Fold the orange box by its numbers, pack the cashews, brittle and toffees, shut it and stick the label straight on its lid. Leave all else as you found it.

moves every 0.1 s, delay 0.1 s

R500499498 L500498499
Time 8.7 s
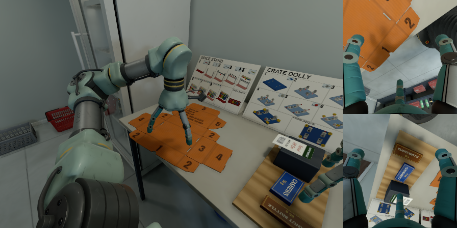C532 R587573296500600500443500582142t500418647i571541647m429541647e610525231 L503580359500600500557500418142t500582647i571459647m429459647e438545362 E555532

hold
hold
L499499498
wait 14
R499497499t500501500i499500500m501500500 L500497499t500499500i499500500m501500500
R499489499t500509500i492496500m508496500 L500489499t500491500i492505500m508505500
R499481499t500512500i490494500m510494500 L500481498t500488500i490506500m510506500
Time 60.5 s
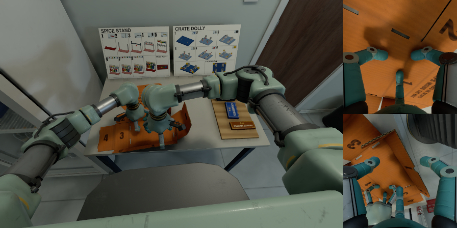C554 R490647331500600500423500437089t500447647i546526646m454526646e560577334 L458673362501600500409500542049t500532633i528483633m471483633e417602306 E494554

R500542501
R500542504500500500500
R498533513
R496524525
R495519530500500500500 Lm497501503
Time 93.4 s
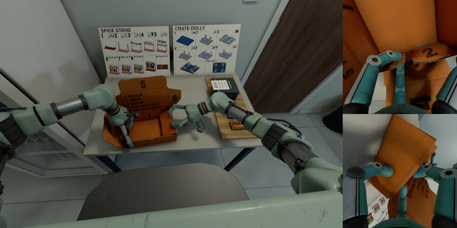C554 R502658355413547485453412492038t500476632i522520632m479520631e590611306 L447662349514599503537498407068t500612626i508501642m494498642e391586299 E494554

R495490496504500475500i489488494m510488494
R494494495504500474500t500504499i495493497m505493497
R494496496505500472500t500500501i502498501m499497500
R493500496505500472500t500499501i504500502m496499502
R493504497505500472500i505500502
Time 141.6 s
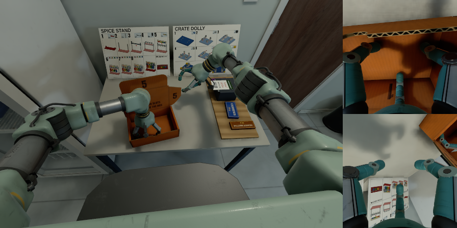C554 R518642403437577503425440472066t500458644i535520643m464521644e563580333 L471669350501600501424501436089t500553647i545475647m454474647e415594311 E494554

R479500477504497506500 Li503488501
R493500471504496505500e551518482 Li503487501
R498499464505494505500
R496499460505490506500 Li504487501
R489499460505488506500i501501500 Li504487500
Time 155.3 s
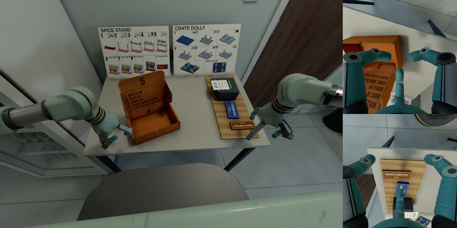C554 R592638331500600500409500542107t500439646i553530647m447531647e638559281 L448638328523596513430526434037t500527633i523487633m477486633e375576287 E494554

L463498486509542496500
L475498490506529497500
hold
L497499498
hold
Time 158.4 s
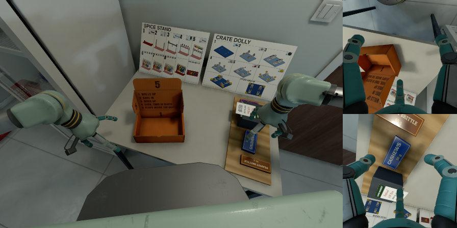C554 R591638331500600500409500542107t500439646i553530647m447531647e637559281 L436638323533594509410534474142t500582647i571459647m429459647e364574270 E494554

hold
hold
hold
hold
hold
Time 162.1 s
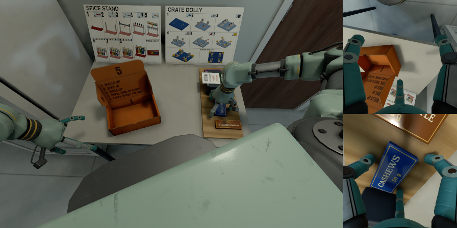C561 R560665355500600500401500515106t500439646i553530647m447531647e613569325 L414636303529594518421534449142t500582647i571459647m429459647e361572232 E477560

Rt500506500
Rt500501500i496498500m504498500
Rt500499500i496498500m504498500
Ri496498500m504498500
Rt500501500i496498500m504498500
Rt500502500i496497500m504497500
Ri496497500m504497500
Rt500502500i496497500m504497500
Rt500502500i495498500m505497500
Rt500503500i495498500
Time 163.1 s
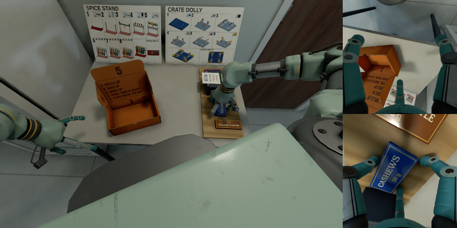C561 R560665355500600500401500515089t500448647i545526646m453527646e613569325 L414636303529594518421534449142t500582647i571459647m429459647e361572232 E477560

Rt500504500i495498500m505498500
Rt500504500i496497500m505498500
Rt500505500i496497500m505498500
Rt500505500i496497500m504497500
Rt500499500m504497500
Ri500499500m504497500
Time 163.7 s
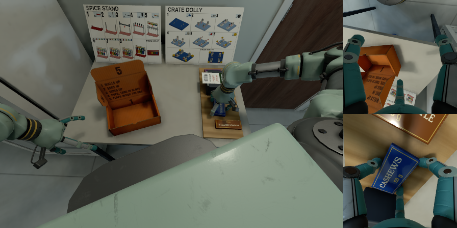C561 R560665355500600500401500515080t500452647i541524647m458524646e613569325 L414636303529594518421534449142t500582647i571459647m429459647e361572232 E477560

Rm504497500
Rm504497500
R501500499m504497500
Rm504497500
Rm504497500
hold
Rt500504500i496498500
Rt500507499i491495499m508495499
Rt500510499i487493498m512493498
hold
Rt500512498i492493498m513491497
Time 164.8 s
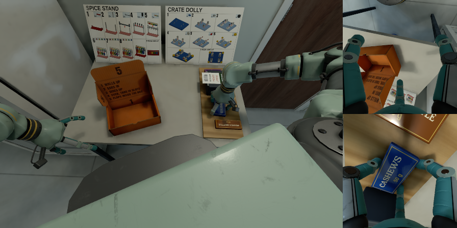C561 R561665355500600500401500515071t500452647i535522646m464522646e613569325 L414636303529594518421534449142t500582647i571459647m429459647e361572232 E477560

Rt500513498i495493499m510491498
Rt500512498m507491498
Ri496492499
R501499498
hold
Ri497491499m506490498
R501499499
R501495499
R501487499i497492499m505490498
R500474500
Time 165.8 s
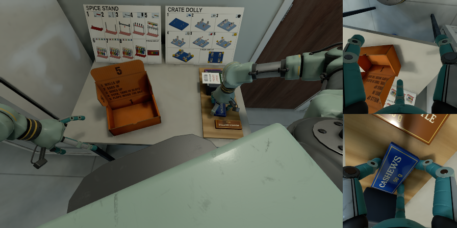C561 R561665355500600500401500515069t500452646i534521646m467521646e613569325 L414636303529594518421534449142t500582647i571459647m429459647e361572232 E477560

R500460500i497492499m503490498
R499451499
R498446498
R487451497500506500500
R470461496500517500500i499492499m503490499e487489515
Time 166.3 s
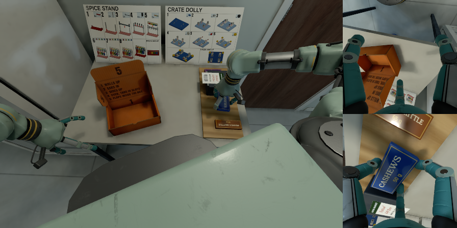C561 R561649355500600500401500515069t500452646i534520646m467521646e617562322 L414636303529594518421534449142t500582647i571459647m429459647e361572232 E477560

R453474494500527500500e471493529
R441484493500534500500
R437491493500538500500
R437496493500542500500
R439498493500543500500
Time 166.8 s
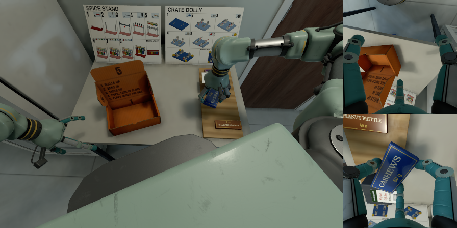C561 R542638353500600500413500550069t500452646i534520646m466520646e606559332 L414636303529594518421534449142t500582647i571459647m429459647e361573232 E477560

R440500494500544500500
R440501492500541500500
R438502491500536501500
R437502488500527501500
R436503485500516501500
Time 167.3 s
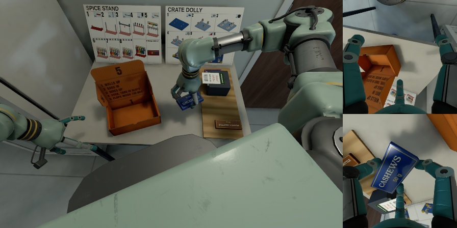C561 R516639351500600500457500590069t500452646i534520646m467520646e583560346 L414636303529594518421534449142t500582647i571459647m429459647e361572232 E477560

R437503482
R437504481
R438505480
R438506480
R440506481
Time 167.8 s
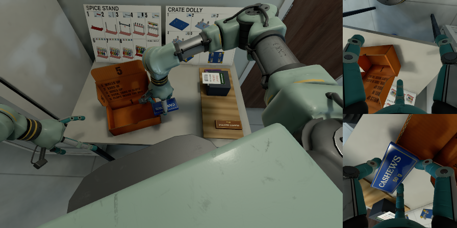C561 R488641344500600500471500596069t500452646i534520646m467520646e555561352 L415636303529594518421534449142t500582647i571459647m429459647e362572232 E477560

R443505484
R446504493
R448503503
R458502509
R475501507
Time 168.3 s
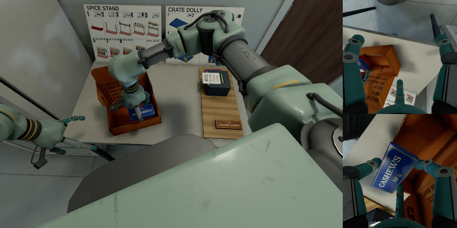C561 R464644340500600500471500596069t500452646i534520646m467520646e530564350 L415636303529594518421534449142t500582647i571459647m429459647e362572232 E477560

hold
hold
hold
hold
hold
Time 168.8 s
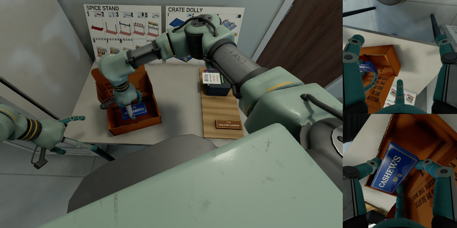C561 R457645342500600500470500596069t500452646i534520646m467520646e525565348 L415636303529594518421534449142t500582647i571459647m429459647e362572232 E477560

hold
R502498501
R502498502
hold
hold
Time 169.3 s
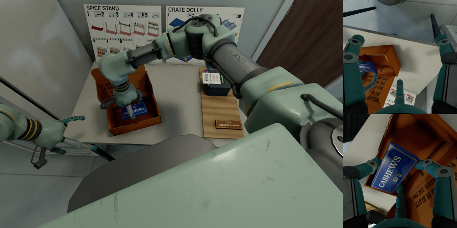C561 R457644342500600500470500596069t500452646i534520646m467520646e525565348 L415636303529594518421534449142t500582647i571459647m429459647e362572232 E477560

hold
R498505513 Lt500497500i498501500m502501500
R494513524500501500500 Lt500489500i490506500m510506500
R494526524 Lt500488500i490506500m510506500
R497536515 Lt500490500i490505500m509505500
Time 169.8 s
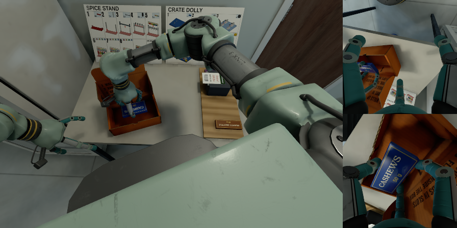C561 R456646346500600500471500596069t500452646i534520646m467520646e524567348 L415636303529594518421534449139t500577647i567461647m433461647e362572232 E477560

R500544506 Lt500493500i490505500m509505500
R501545501 Lt500495500i490506500m509505500
R502537500 Lt500495500i491506500m509505500
R502526499 Lt500494500i491506500m509505500
R502513499 Lt500493500i490506500m509505500
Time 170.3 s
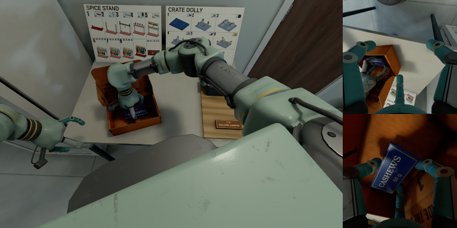C561 R455664350500600500471500596069t500452646i534520646m467520646e521579343 L415636303529594518421534449106t500564647i551471647m448470647e362572232 E477560

Lt500492500i490506500m509505500
Lt500492500i490506500m510506500
Lt500492500i491505500m510506500
Lt500492500i495502500m504503500
R501499499500500500500 Lt500491500i497502500m505503500
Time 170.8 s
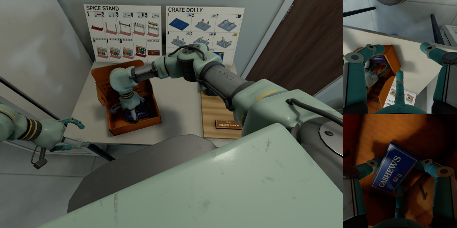C561 R455667350500600500471500596069t500452646i535520646m467520646e520582342 L415636303529594518421534449076t500552647i537479647m462478647e362572232 E477560

Lt500493500m502501500
Lt500492499i488507497m513507497
L503498500t500497500i499500500m502501500
Lt500493498i494503498m507504498
Lt500498500i505497501m496497501
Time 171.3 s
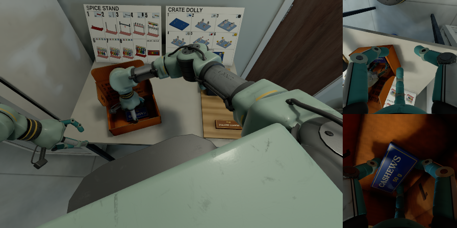C561 R455667350500600500471500596069t500452646i535520646m467520646e520582342 L415636303529594518421534449055t500540647i528484646m471483646e362572232 E477560

hold
Rm504491498
hold
Lm499500500
Rt500506500i500496500m502495500
Rt500500501i500500501m500500501
Rt500499500i501501500m499501500
Rt500498500i503501500m497501500
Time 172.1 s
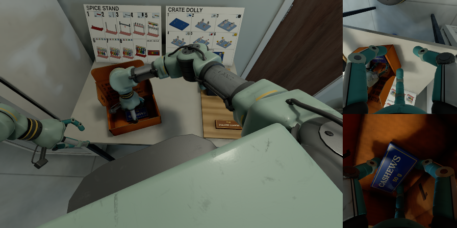C561 R455667350500600500471500596071t500450647i535521646m466521646e520582342 L415636303529594518421534449060t500538647i533481647m467481647e362573233 E477560

Rt500497500i504502500m496502500
Rt500493499i511506500m488506500
Rt500491500i516509500m482509500
R502499500t500495500i516509500m482509500
Rt500501500i513506499m486507499
Ri505502500m491504499
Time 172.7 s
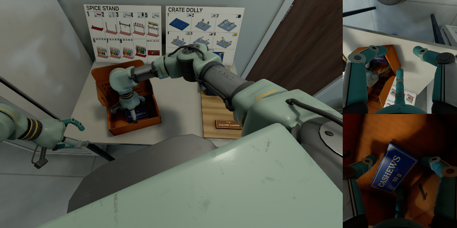C561 R455667350500600500471500596100t500440647i549529646m451529646e520582342 L415636303529594518421534449060t500538647i533481647m467481647e362573233 E477560

Ri501500500m500499500
Ri497498501m505497501
R501486499i495498500m507497501
R501465499i495498500
R502449498m503499500
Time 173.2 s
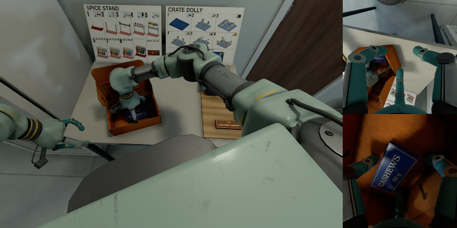C561 R455667350500600500471500596101t500443646i552530646m448530646e520581342 L415636303529594518421534449060t500538647i533481647m467481647e362573232 E477560

R504446495
R511455485
R522466472
R536476466
R548484471
